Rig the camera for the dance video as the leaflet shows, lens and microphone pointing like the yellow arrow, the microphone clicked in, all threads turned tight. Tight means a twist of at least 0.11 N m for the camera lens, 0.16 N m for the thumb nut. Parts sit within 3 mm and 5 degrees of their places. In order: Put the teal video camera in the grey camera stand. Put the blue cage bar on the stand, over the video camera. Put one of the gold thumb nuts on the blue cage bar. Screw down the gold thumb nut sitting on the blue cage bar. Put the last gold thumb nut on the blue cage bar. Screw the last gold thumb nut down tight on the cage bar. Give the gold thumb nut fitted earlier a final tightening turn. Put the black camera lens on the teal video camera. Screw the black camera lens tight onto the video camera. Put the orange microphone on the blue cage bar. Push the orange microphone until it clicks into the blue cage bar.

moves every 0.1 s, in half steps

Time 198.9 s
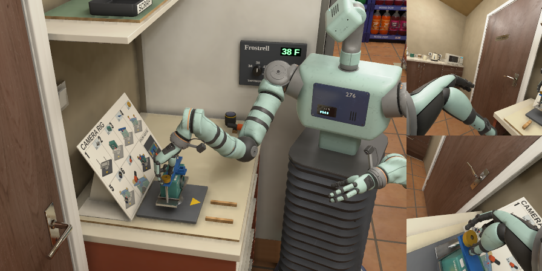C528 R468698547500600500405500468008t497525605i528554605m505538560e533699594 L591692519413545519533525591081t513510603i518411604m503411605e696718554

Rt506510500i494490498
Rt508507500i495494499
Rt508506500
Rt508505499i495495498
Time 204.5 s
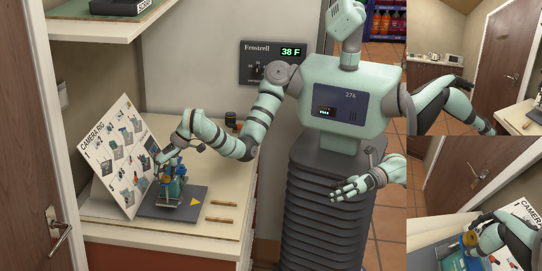C528 R468698547500600500405500468016t502520606i524560606m505538560e533699594 L591692519413545519533525591081t513510603i518411604m503411605e696718554

Rt493509499i507492499
Rt501510499i499491498
Rt507510500i495490498
Rt508507500i495493499
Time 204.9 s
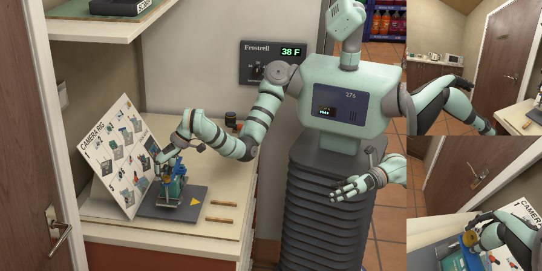C528 R468698547500600500405500468005t499527605i527552605m505538560e533699594 L591692519413545519533525591081t513510603i518411604m503411605e696718554

hold
Rt507505500i495495499
Rt508505499i495495498
Rt509505499i495495498
Rt509505499i494495498
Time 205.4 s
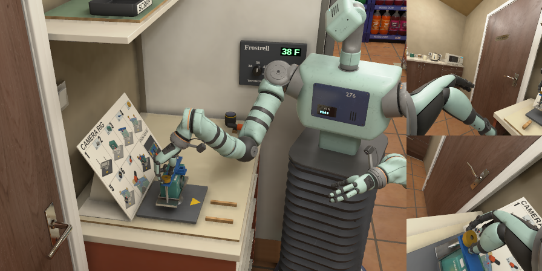C528 R468698547500600500405500468008t500525605i524553605m505538560e533699594 L591692519413545519533525591081t513510603i518411604m503411605e696718554

Rt510506499i494495498
Rt510506499
Ri495494498
Rt504500500i498501500
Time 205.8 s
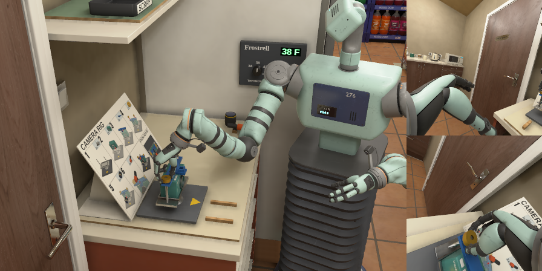C528 R468698547500600500405500468012t505522605i519556605m505538560e533699594 L591692519413545519533525591081t513510603i518411604m503411605e696718554

Rt502498500i500503500
Rt500496500i501505500
Rt498498500i502503500
Rt495500500i506500500
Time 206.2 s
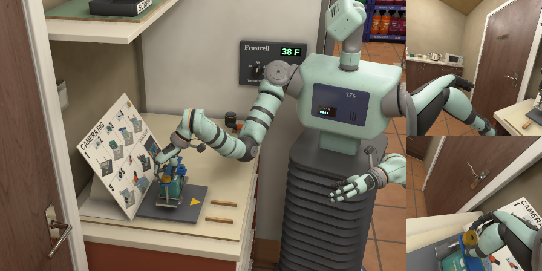C528 R468698547500600500405500468017t506519605i519561606m505538560e533699594 L591692519413545519533525591081t513510603i518411604m503411605e696718554

R500498502t492504500i509496500
Rt491506499i510494499
Rt494507499i505494499
Rt500508500i500493499
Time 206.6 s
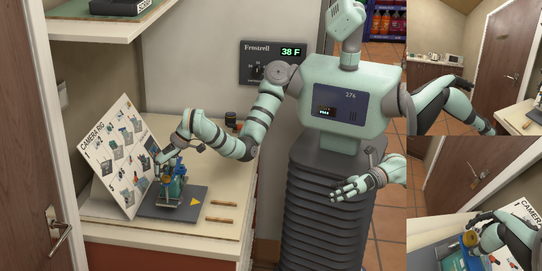C528 R468698547500600500405500468010t497523605i529555605m505538560e533699594 L591692519413545519533525591081t513510603i518411604m503411605e696718554

Rt505509500i495492499
Rt508509500i494491499
Rt508506500i496495499
hold
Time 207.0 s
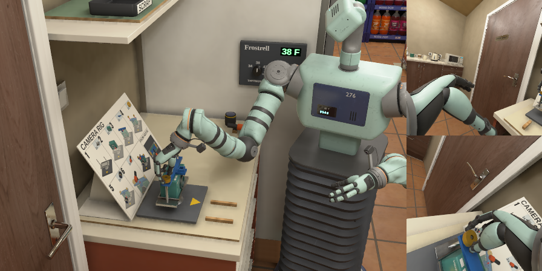C528 R468698547500600500405500468004t499528605i526551605m505538560e533699594 L591692519413545519533525591081t513510603i518411604m503411605e696718554

Ri496495498
Rt507505500
Rt507505500i496495498
hold
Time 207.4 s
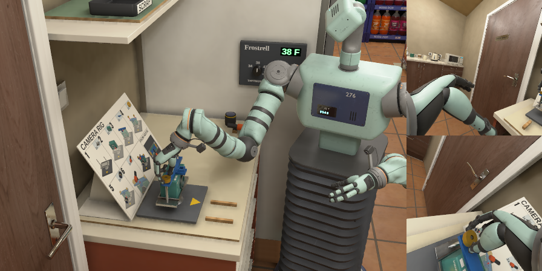C528 R468698547500600500405500468006t500527605i525552605m505538560e533699594 L591692519413545519533525591081t513510603i518411604m503411605e696718554

Rt507505500i496495499
Rt507505500
hold
Rt500499500i501502500
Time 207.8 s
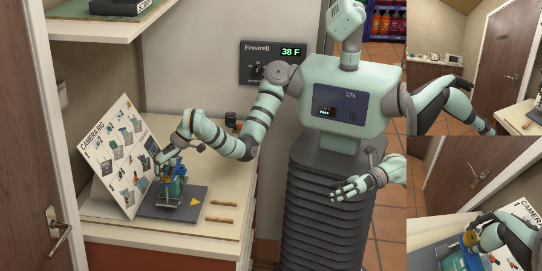C528 R468698547500600500405500468007t501525605i523553606m505538560e533699594 L591692519413545519533525591081t513510603i518411604m503411605e696718554

Rt498497500i503504500
hold
Rt497499500i503502500
Rt497501500i503499500
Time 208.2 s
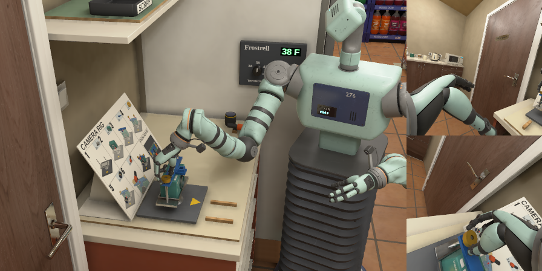C528 R468698547500600500405500468012t499523605i526557606m505538560e533699594 L591692519413545519533525591081t513510603i518411604m503411605e696718554

Rt497502499i504498499
Rt498503499i502497499
Rt501504500i499496499
Rt505507500i496493499
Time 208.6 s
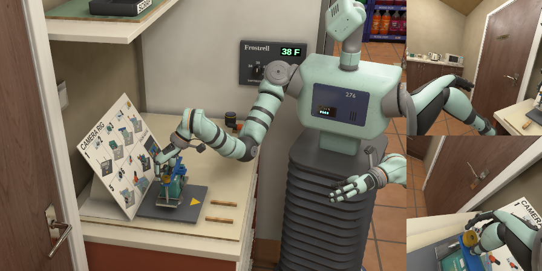C528 R468698547500600500405500468008t496526604i529554605m505538560e533699594 L591692519413545519533525591081t513510603i518411604m503411605e696718554

Rt508509500i494491499
Rt508506500i495494499
hold
hold
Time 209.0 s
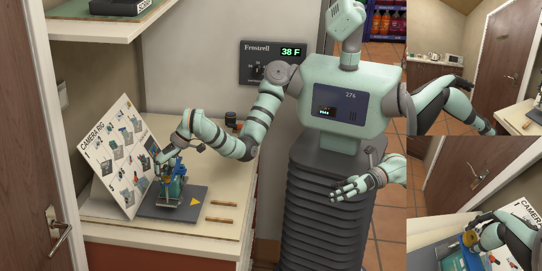C528 R468698547500600500405500468004t499527605i526552605m505538560e533699594 L591692519413545519533525591081t513510603i518411604m503411605e696718554

hold
Rt507505500
hold
hold
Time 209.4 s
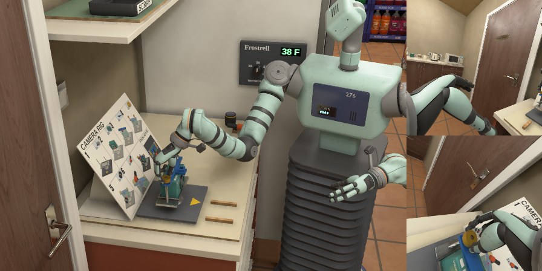C528 R468698547500600500405500468005t499527605i526552605m505538560e533699594 L591692519413545519533525591081t513510603i518411604m503411605e696718554

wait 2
Rt505507500
Rt502503500i499498499
Rt498499500i502503500
Rt498497500i503504500
Rt502495500i500506500
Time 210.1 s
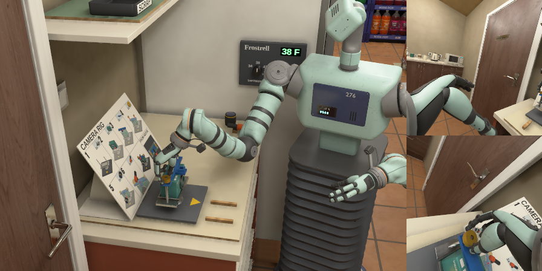C528 R468698547500600500405500468007t497526604i527554605m505538560e533699594 L591692519413545519533525591081t513510603i518411604m503411605e696718554

Rt507493500i493507500
Rt513493500i488507500
Rt513494500i487505500
Rt499500500i500499500
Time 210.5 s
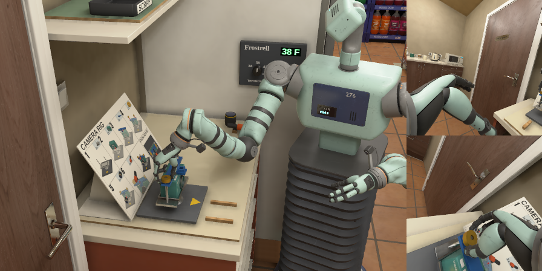C528 R468698547500600500405500468018t508519605i517562605m505538560e533699594 L591692519413545519533525591081t513510603i518411604m503411605e696718554

Rt503498500i496500500m500499502
Rt503499500i497500500
Rt506498500
Rt503494500i497505500
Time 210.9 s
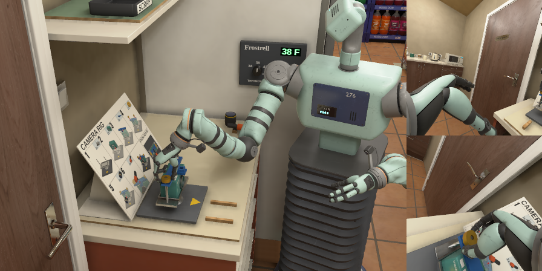C528 R468698547500600500405500468019t512517605i513562605m505537562e533699594 L591692519413545519533525591081t513510603i518411604m503411605e696718554

Ri499505500
hold
R502494502
R502482502
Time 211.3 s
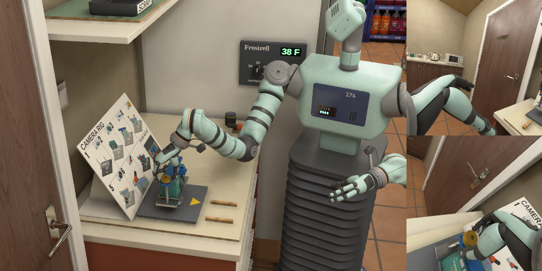C528 R468698547500600500405500468027t512512605i512566605m505537562e533699593 L591692519413545519533525591081t513510603i518411604m503411605e696718554

R500468502
R501462504
R502460502
R502468502
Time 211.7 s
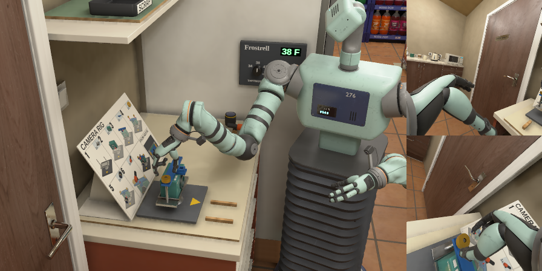C528 R468691547500600500405500468027t512512605i512567605m505537562e533695590 L591692519413545519533525591081t513510603i518411604m503411605e696718554

R500478502
R500486502
hold
hold
